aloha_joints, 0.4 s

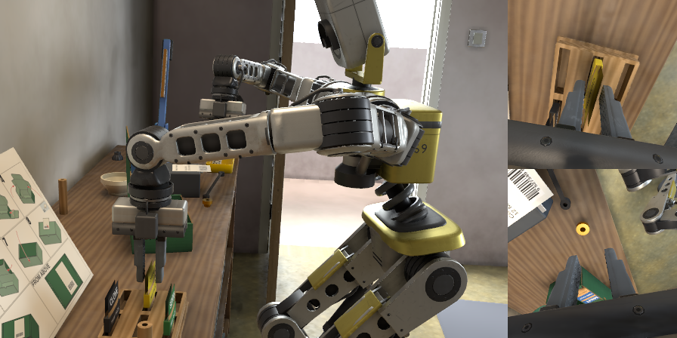R joints 103 75 -87 133 -74 84 -10, 323 -219 857, 9 24 -97, -94 35 0, 30. L joints 113 53 -124 82 -74 77 -77, 498 358 783, 0 0 -100, -99 17 0, 19. Torso joints 232. Base. Camera 503 1254 1203, -18 -95 -26, -98 17 5
[1.973, 0.927, -2.167, 1.432, -1.294, 1.347, -1.340, 0.17, 1.799, 1.305, -1.518, 2.325, -1.288, 1.470, -0.174, 0.27, 0.232, 0.000, 0.000, 0.000]

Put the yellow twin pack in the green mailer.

[1.973, 0.927, -2.167, 1.432, -1.294, 1.347, -1.340, 0.12, 1.799, 1.305, -1.518, 2.325, -1.288, 1.470, -0.175, 0.27, 0.232, 0.000, 0.000, 0.000]
